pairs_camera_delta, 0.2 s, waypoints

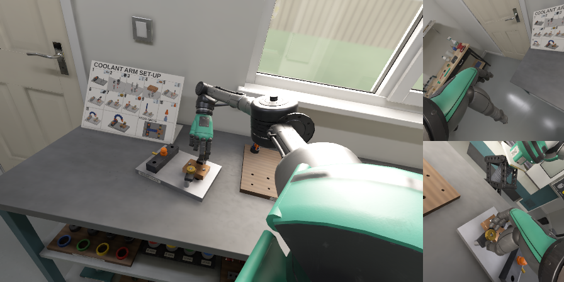R -29 44 685, -15 84 53, 2 54 -84, 33, tips 15 23 124, 24 71 126, 6 71 125, -10 40 66, -21 39 60. L -354 -164 162, -14 83 53, 79 42 -45, 96, tips 15 12 123, 21 -106 124, 4 -106 125, -13 -107 122, -28 -104 102. Base. Head -53 26. Camera 488, 14 -83 -53

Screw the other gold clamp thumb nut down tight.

R: position x=+0 y=+2 z=+1 rotation rx=+0.1 ry=+0.2 rz=-0.3 grip=-10 thumb thumb_x=+0 thumb_y=+5 thumb_z=+0 index index_x=+0 index_y=-5 index_z=+0 middle middle_x=+0 middle_y=-5 middle_z=+0 ring ring_x=+0 ring_y=+0 ring_z=+0 little little_x=-1 little_y=+0 little_z=+0 | L: position x=+0 y=+1 z=+0 rotation rx=-0.1 ry=+0.0 rz=+0.1 | base forward=+0 left=+0 turn_left=+0.0
